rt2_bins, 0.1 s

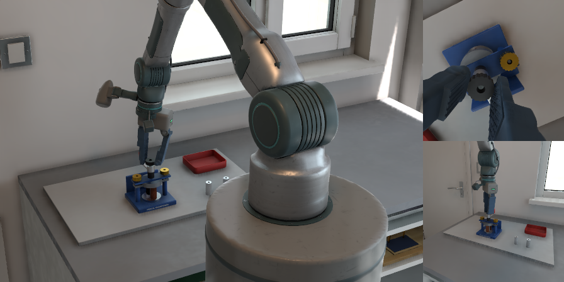R 618 50 144, 7 7 -100, 66 75 10, 26. Base. Camera -915 680 977, 80 -43 -43, -47 -88 1

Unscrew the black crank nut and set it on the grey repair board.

0 126 128 128 128 129 173 206 128 128 128
